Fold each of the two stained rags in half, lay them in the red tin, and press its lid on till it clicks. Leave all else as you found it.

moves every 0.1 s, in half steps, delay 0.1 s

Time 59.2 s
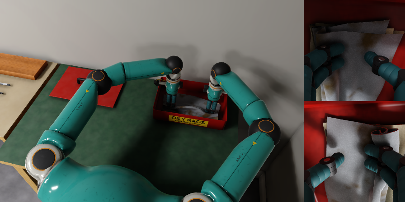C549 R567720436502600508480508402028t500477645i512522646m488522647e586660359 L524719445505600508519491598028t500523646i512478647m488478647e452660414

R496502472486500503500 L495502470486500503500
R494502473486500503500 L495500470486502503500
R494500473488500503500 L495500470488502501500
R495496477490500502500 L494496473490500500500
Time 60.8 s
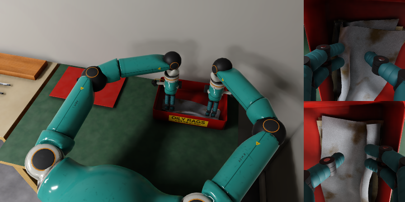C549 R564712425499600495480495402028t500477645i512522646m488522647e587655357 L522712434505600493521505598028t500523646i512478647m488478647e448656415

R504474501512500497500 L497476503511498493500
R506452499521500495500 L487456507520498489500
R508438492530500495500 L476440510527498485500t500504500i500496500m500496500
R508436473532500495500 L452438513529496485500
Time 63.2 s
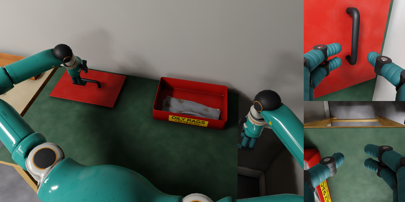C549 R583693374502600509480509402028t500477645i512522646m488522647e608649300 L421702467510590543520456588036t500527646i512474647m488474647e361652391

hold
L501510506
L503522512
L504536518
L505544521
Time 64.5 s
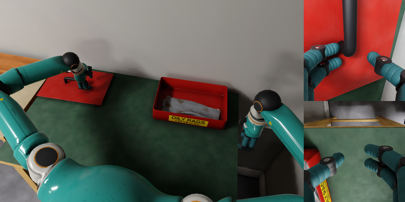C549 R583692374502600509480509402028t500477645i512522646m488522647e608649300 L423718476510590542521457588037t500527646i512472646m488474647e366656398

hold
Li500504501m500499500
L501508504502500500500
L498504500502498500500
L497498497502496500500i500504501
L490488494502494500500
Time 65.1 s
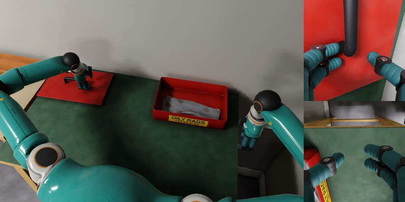C549 R583692374502600509480509402028t500477645i512522646m488522647e608649300 L423718476509590542520457588036t500527646i512473646m488475647e366656398

L480482492501494498500
L464486496
L449492504i500499500
L445498511
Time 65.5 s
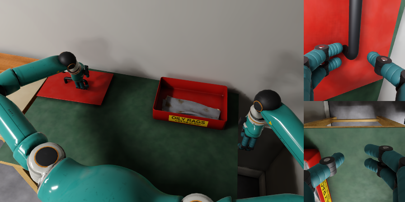C549 R583692374502600509480509402028t500477645i512522646m488522647e608649300 L418716474509590543517456588035t500527646i512476647m488474647e363655394

L449504512i500498500
L464510512
L478516513
L490516511
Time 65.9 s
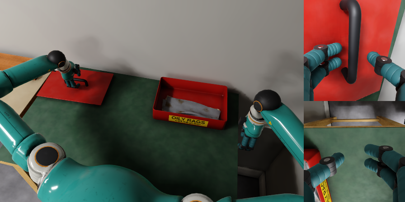C549 R583692374502600509480509402028t500477645i512522646m488522647e608649300 L408716477509590543517456588036t500527646i512474647m488474647e360655391

L497512505e505496505
L500506502
Li500499500
hold
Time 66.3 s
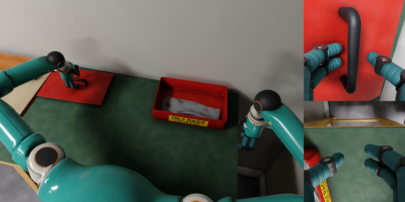C549 R583692374502600509480509402028t500477645i512522646m488522647e608649300 L406718478509590543517456588035t500527646i512475647m488474646e360655391

L500504502
L500502500
L498486492i500498501
L497472486t500495500i500503501m500503501
L499476488t500494500i500505500m500505500
L501490494i500506500
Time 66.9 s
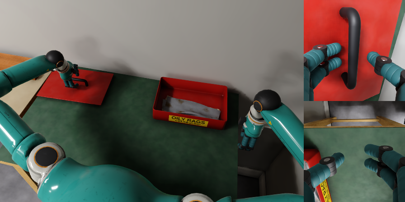C549 R583692374502600509480509402028t500477645i512522646m488522647e608649300 L406715477509590543517456588035t500526646i512474647m488474647e359654390

L500498500t500494500i500506500m500506500
Lt500494500i500506500m500505500
Lt500494500i500506500m500505500
Lt500494500i500506500m500505500
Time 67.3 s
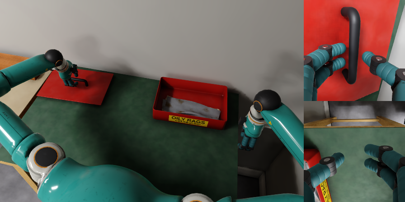C549 R583692374502600509480509402028t500477645i512522646m488522647e608649300 L406714476509590543517456588021t500519646i512481647m488481647e359654389

Lt500494500i500506500m500505500
Lt500494500i500501499m500505500
Lt500499500i500503499m500501500
Lt500488494i500512495m500509496
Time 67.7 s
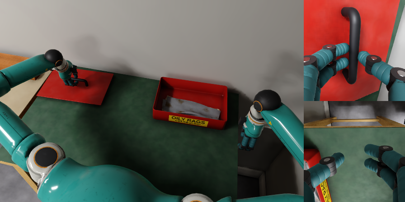C549 R583692374502600509480509402028t500477645i512522646m488522647e608649300 L406714476509590543517456588011t500513646i512485647m488485647e359654389

Lt500478487i500521491m500518491
Lt500470481i500526487m500525488
Lt500472482m500523488
Li500526488m500524489
L500498500
L500488500t500473483
L502474500
L504452499
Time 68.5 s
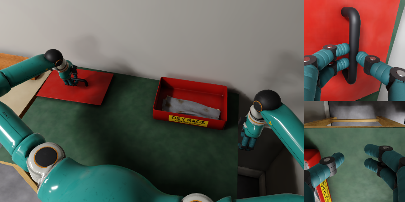C549 R583692374502600509480509402028t500477645i512522646m488522647e608649300 L406713476509590543517456588007t500510644i512486647m488486646e359654389

L507432496
L519424494
L537426491
L560436486
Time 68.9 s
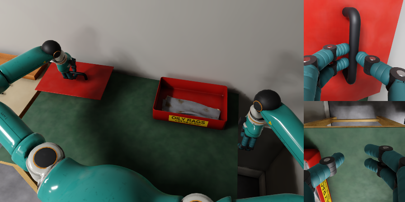C549 R583692374502600509480509402028t500477645i512522646m488522647e608649300 L408701475509590543517456588007t500510644i512486647m488486647e360652389

L580446481
L594466478e541482536
L603482474e545480537
L607494473
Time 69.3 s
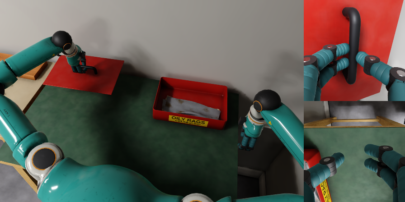C549 R583692374502600509480509402028t500477645i512522646m488522647e608649300 L424690472509590543517456588007t500510644i512486647m488486647e366649395

L607498473500500500500
L605500474
L607498473
L609500473e574484536
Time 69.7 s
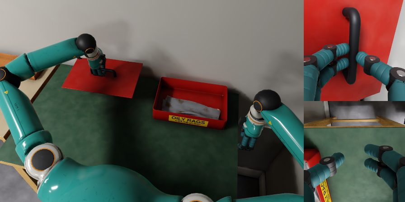C549 R583692374502600509480509402028t500477645i512522646m488522647e608649300 L450689465508590543517456588007t500510644i512486647m488486647e382646407

L607498473e579484533
L607498473e583488530
L607498473e586488525
L607500473500502500500e591488520
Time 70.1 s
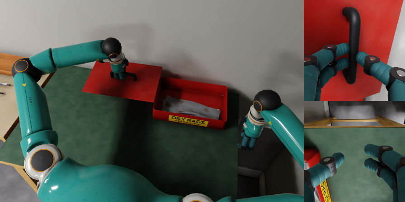C549 R583692374502600509480509402028t500477645i512522646m488522647e608649300 L471689460508590543517456588007t500510644i512486647m488486647e396644412

L607498473t500474484i500526486m500525487
L607498473
L607498473
L606500471
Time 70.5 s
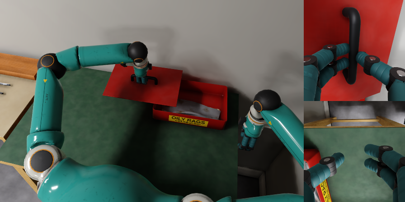C549 R583692374502600509480509402028t500477645i512522646m488522647e608649300 L495690454508590543518456588007t500510644i512486647m488486646e417642416

L604500472
L605498474
L607498473e602500472
L603500474501502498500e599502467
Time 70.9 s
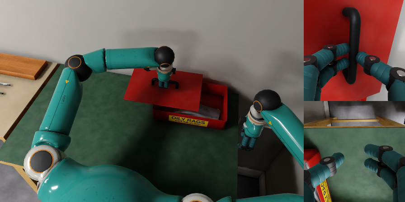C549 R583692374502600509480509402028t500477645i512522646m488522647e608649300 L521690448508590543518457588007t500510644i512486647m488486646e446643412

L593504476
L579508479
L564510483
L544510488
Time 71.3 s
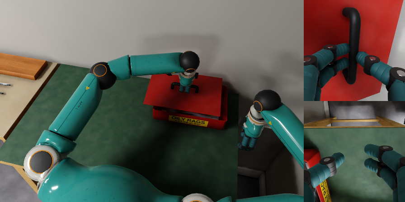C549 R583692374502600509480509402028t500477645i512522646m488522647e608649300 L539691443509590543518456588007t500510644i512486647m488486646e460645406

L527506492
hold
hold
hold
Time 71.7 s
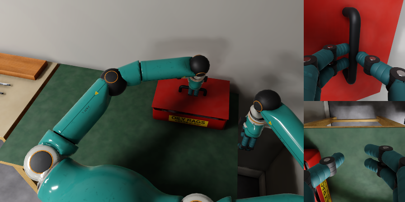C549 R583692374502600509480509402028t500477645i512522646m488522647e608649300 L546693441509590543518456588007t500510644i512486647m488486646e467647402

L500498500
hold
L500498500499500502500
L500500500497498503500
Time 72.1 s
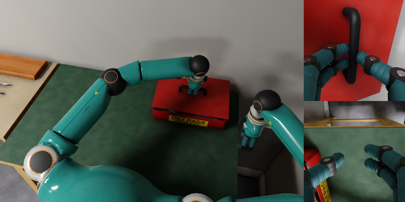C549 R583692374502600509480509402028t500477645i512522646m488522647e608649300 L546693442509590543518456588007t500510644i512486647m488486646e468648402

L500502498496498501500
L500504498496498501500
L500506500496498501500
L500510498
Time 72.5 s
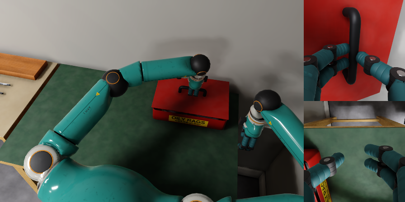C549 R583692374502600509480509402028t500477645i512522646m488522647e608649300 L545694442507591541517459589007t500510644i512486647m488486646e469648401

L500514498
L500514500
L500512500
L500508500
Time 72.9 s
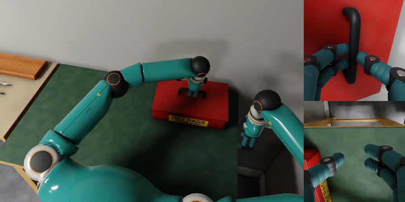C549 R583692374502600509480509402028t500477645i512522646m488522647e608649300 L546697441507592540517460590007t500510644i512486647m488486646e469650402

hold
hold
L500510500
L500516500
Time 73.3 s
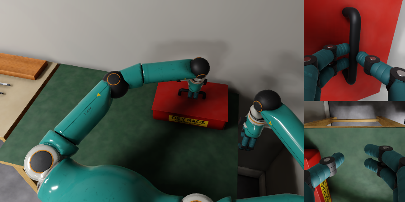C549 R583692374502600509480509402028t500477645i512522646m488522647e608649300 L546698441507591540517460590007t500511644i512487647m488487646e469650402

L500520500
L500522500499500502500
L500522500
Lt500473485i500524489m500523489
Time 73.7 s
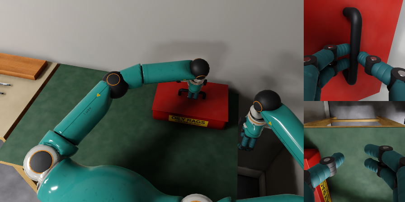C549 R583692374502600509480509402028t500477645i512522646m488522647e608649300 L546699441507591540517459590007t500512644i512488646m488488645e469651402

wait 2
L498510500
L498502500
L498496500
L498492500
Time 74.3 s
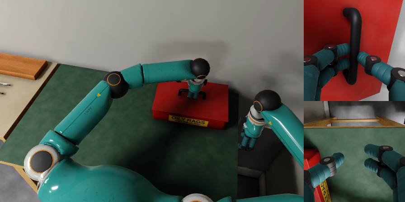C549 R583693374502600509480509402028t500477645i512522646m488522647e608649300 L546699441507591540517460590007t500512644i512487646m488487646e469651402

L498492500
L498492500i500525487m500524488
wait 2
L498496500t500486494i500514495m500513495
L498498500t500499500i500501500m500501500
Lt500501500i500499500m500499500
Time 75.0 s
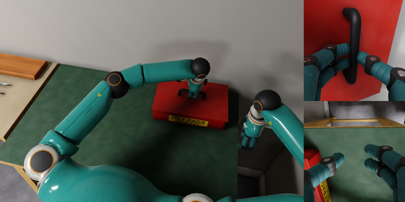C549 R583692374502600509480509402028t500477645i512522646m488522647e608649300 L546698441507592539517460590008t500512645i512487647m488487646e469650402

Lt500502500i500497500m500497500
L500492498t500503499i500497499m500497499
L498482492t500509499i500492499m500492499
L496466482t500517500i500485499m500484500
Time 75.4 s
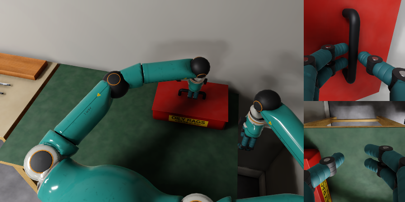C549 R583692374502600509480509402028t500477645i512522646m488522647e608649300 L545697441507592540517460590014t500515645i512483647m488483646e469650402

L492454473t500518501i500484500
L476454460i500489500
L460460450m500495500
L444466437
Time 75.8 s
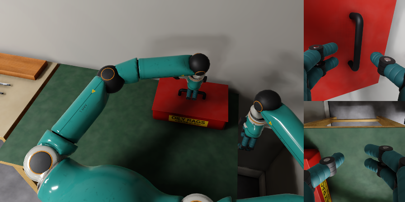C549 R583692374502600509480509402028t500477645i512522646m488522647e608649300 L542688434507591540517460590047t500532645i512468647m488469646e465644402

L434472429
L432476429498500500500
L438478434
L453482449
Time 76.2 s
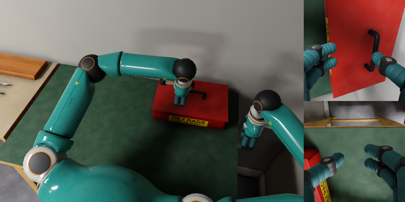C549 R583692374502600509480509402028t500477645i512522646m488522647e608649300 L526681417507591540517459590049t500534645i512467647m488467646e448635407

L470488468
L486496485
hold
hold
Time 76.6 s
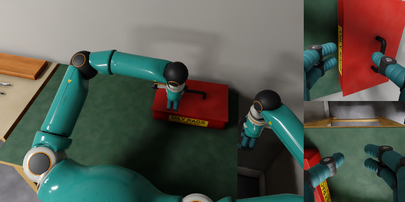C549 R583692374502600509480509402028t500477645i512522646m488522647e608649300 L522680413507592540517460590049t500534645i512467647m488467646e445633407

hold
hold
hold
hold
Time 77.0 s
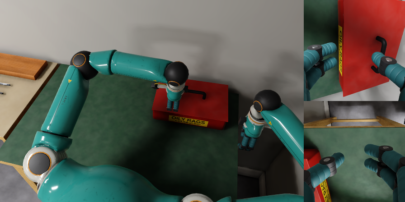C549 R583692374502600509480509402028t500477645i512522646m488522647e608649300 L522680413507592539518460590049t500534645i512467647m488467646e446633407

hold
hold
hold
hold
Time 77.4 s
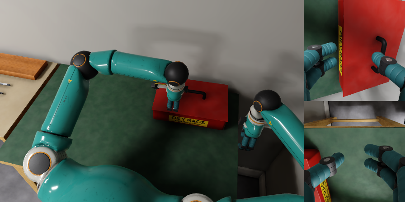C549 R583692374502600509480509402028t500477645i512522646m488522647e608649300 L522680413507592539518460590049t500534645i512467647m488467646e446633407

done
